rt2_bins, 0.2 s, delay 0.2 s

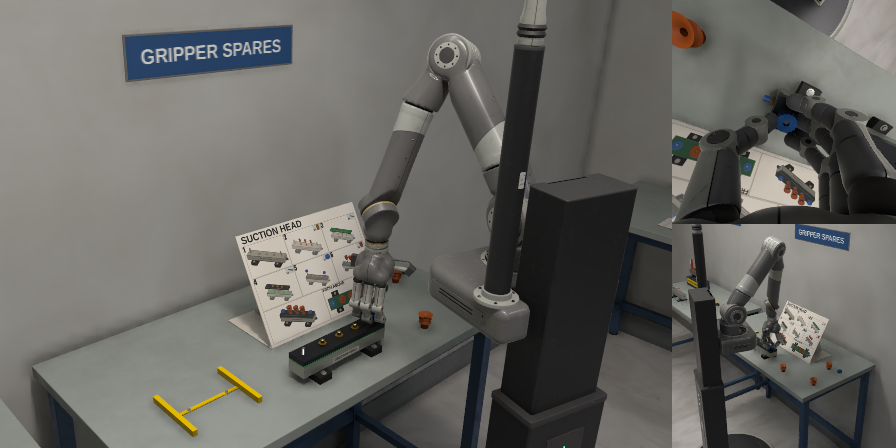R 341 185 941, 0 0 -100, -61 79 0, 22, tips 0 -20 174, 30 12 174, 0 25 178, -30 12 174. Base. Camera -959 1033 1799, 81 -45 -37, -48 -88 3

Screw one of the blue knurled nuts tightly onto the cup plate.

0 128 128 128 128 127 49 243 128 124 130 128 130 129 128 132 129 128 130 130 128 128 128
